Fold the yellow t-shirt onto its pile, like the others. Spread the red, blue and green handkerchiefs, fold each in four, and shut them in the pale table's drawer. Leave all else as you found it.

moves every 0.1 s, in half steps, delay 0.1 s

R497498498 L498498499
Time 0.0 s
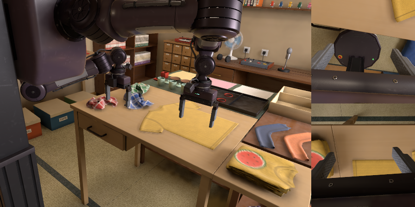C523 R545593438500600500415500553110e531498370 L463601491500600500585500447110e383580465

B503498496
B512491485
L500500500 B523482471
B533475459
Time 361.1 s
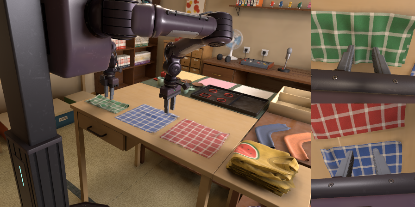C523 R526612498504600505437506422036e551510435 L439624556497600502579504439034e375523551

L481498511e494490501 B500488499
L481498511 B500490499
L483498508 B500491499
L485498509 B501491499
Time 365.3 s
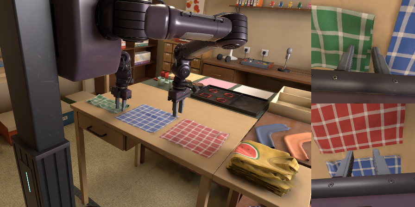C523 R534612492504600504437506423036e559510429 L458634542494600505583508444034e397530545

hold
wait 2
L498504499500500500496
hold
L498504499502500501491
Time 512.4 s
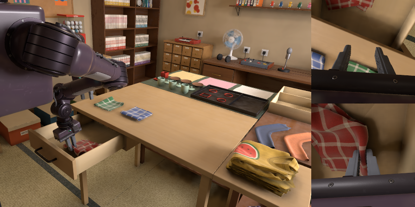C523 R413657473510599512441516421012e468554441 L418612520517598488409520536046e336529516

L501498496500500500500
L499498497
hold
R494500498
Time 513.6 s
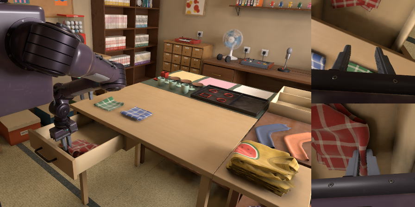C523 R405657474501599511440509421012e466555440 L419612520517598488409520536046e336529516

R479500499498500506500
R481498500498500506500
R484498499500500507500
R486500500498500506500
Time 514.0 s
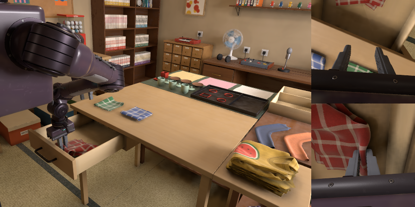C523 R401657474496599510440505421012e465556440 L419612520517598488409520536046e336529516

R488500500499500504500
hold
hold
R499498497
hold
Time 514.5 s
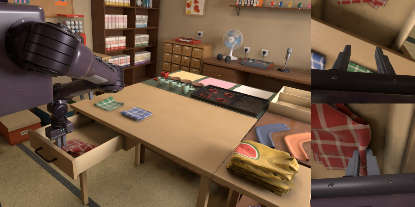C523 R399657474494599509439504421012e465557440 L419612520517598488409520536046e336529516

R499500497500500500517
R501500498499498502500
R502498501
R503496502501500503500
R503498502
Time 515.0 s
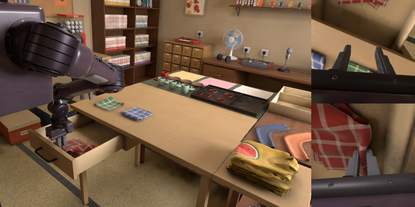C523 R399657475493599509440503420020e466557440 L419612520517598488409520536046e336529516

R503498502499500502500
R502496501498500503500
R506484499501498503500
R508474498502496504500
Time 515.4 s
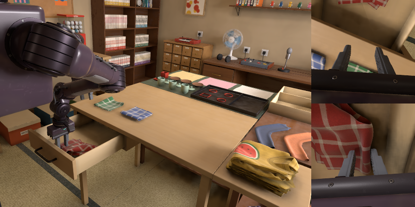C523 R400656475491599508441501420029e467556440 L419612520517598488409520536046e336529516

R511470498502494504500
R509470497501494503500e521478501
R509468497501496503500e517476504
R508470498502496501500 L498500499500498500500
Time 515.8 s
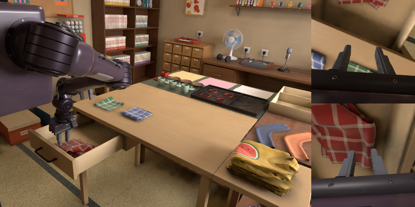C523 R402649475488599509444501417029e472552440 L419612520517598488409520536046e336529516

R513480499502490501500 L494500498499494502500
R516490498501484498500 L489498498498490503500
R518494498502482497500 L488498497498488503500
R518494498502480497500 L485500497496488502500
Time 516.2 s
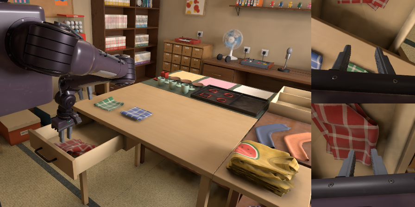C523 R405646475488599509453502412029e475548440 L417612520516598487407519530046e335529516

R520492499502478497500 L485502497495486504500
R521492501502476497500 L485504497497484505500e496490499
R522494500503476495500 L486504496497484505500e496486499
R522494500503474495512 L487504494497484505500e500494500
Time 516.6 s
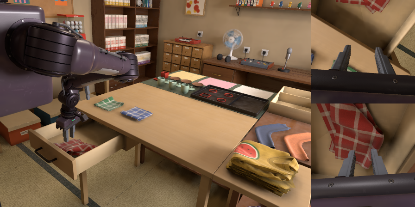C523 R410645476489599509469505405029e478545440 L413613520515598486403517518046e333528515

R522494500503474495500 L484506492497484505500
R523496501503474495500 L484510492495482504500
R523496501503470495500 L485512490494482506500
R523494501503470495500 L485510490496482507495
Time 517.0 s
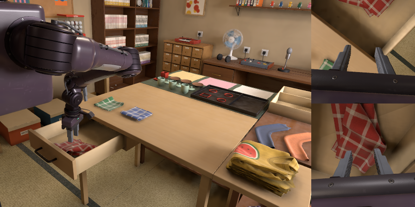C523 R415644476491599509491508401041e479541440 L410616519513598484401514504046e332528515

R522494503503470495500 L486512489497480505500
R522496503503470495500 L487514487495480504500
R522498503503468495500 L485516486494480506500
R519498503503468495500 L485516486496478507500
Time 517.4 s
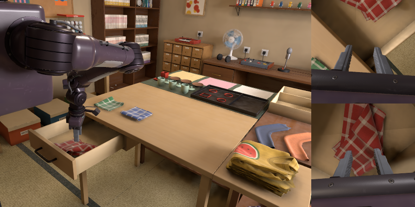C523 R420644477493599509515510402041e481537440 L407619516512598482401510488041e330530514

R518498505503468495500 L487518484496478507500
R518498505503466495500 L489518483494480506500
R517498506503468495500e496480507 L490518482494480506500
R517500506502468494500e492476509 L489520481494478506500
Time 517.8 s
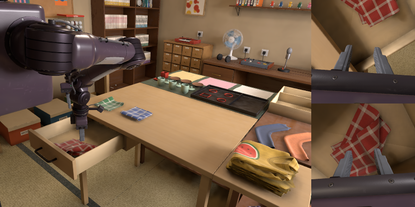C523 R424643479494599510539511409041e481532441 L404623513510597479404504472041e329532513

R517500506502468494500 L489520481495478504500
R517502506502468494500 L489520481497480505500
R516504505502468494500 L491520480498480503500
R516504505500468493500e493502503 L495522478500478500500e495506497
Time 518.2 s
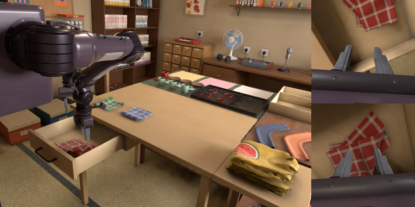C523 R427644481497599510562510422041e479529443 L402628509511597478410500457041e327535512

R515504507502470494500e498510499 L495526478500478500500e495506497
R513508506502470494500e497506501 L498528477500480500500
R514508504502472494500e497510501 L497530475500480500500
R511508505502472494500e502516497 L499530476500480500500
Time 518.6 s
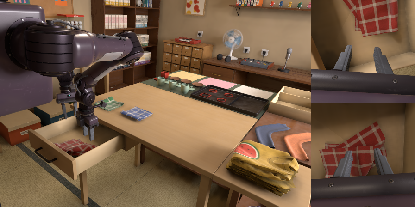C523 R430646483499600510578507438041e479530443 L401635505514597480418500442041e325537511

R511508505501474496500e498514499 L500532474500482500500
R510508507501474496500e498512499 L503532473501482498500
R508510505501476496500e499518497 L502530475501482498500
R508508505501478496500e498510499 L502530475500484500500
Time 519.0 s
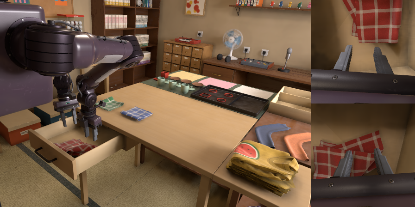C523 R432648484501599510589503455041e479534442 L401642500517597482427500431041e324540510

R508508505502478497500e498512499 L502528475500486500500
R507508504502478497500e499518497 L503528478502486501500
R505508503501480496500e496512499 L503526478502486501500
R507506504501484496500 L503522481500488500500
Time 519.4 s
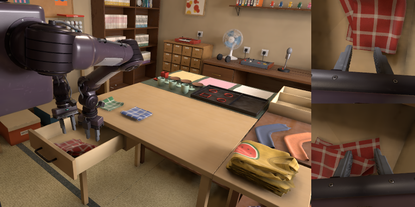C523 R434650486502599511596501471041e479536442 L402649495518597484435500424041e325543509

R503504502501490498500 L500512488
hold
hold
hold
hold
